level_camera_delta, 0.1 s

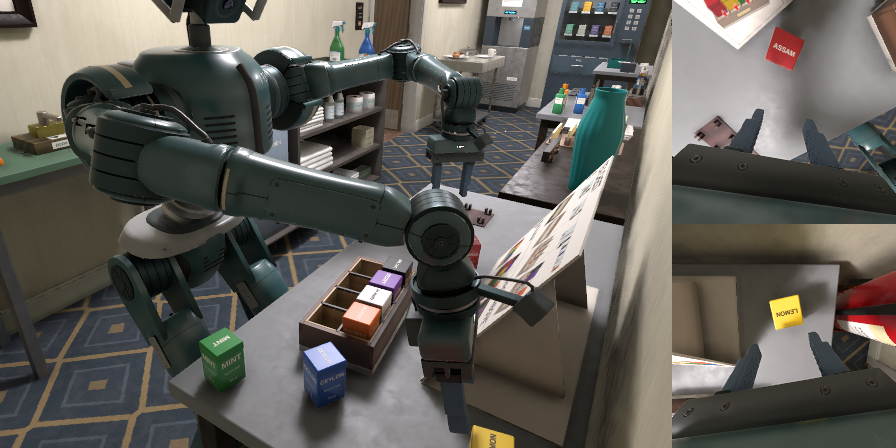R 148 395 375, 23 97 -8, -32 0 -95, 64. L 254 369 925, 0 100 0, -99 0 -16, 53. Base. Camera 516, 1 44 90, 100 -2 0

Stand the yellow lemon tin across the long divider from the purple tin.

R528505481499500500500 L500500500 B500500500
